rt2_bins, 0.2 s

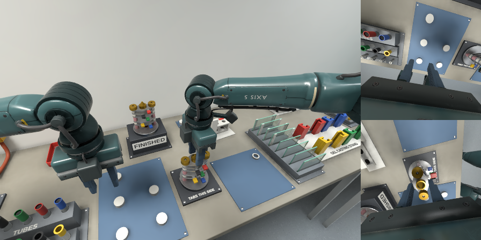R 452 -47 121, 0 0 -100, -94 -35 0, 38. L 338 172 157, 0 0 -100, 35 -94 0, 36. Base. Head 0 37. Camera 116 0 505, 80 0 -60, -1 -100 0

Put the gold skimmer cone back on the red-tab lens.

0 128 128 144 128 128 128 167 128 128 128 128 128 128 171 128 128 128 128 128
